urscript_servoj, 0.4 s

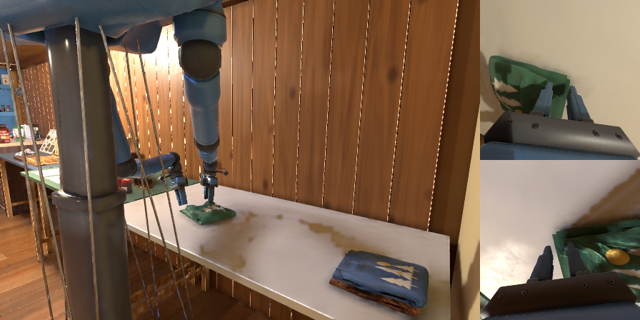R joints -29 42 34 4 -70 -123, 589 82 43, 6 10 -99, -49 -87 -12, 30. L joints 3 11 81 21 -101 -29, 470 159 44, -15 -36 -92, 45 80 -38, 30. Torso joints 762. Base. Camera -557 -627 482, 89 41 -17, 42 -91 0
servoj([-0.5071, 0.7256, 0.5962, 0.0620, -1.2192, -2.1408]) # right
rq_move(175) # right
servoj([0.0532, 0.1895, 1.4149, 0.3631, -1.7700, -0.5145]) # left
rq_move(173) # left
set_torso([0.762])
set_base([0.000, 0.000, 0.0000])

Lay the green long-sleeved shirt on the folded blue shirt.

servoj([-0.5020, 0.7065, 0.6261, 0.1154, -1.1590, -2.1646]) # right
servoj([0.0737, 0.2037, 1.4084, 0.3222, -1.7630, -0.5407]) # left
set_base([0.000, 0.000, -0.0003])
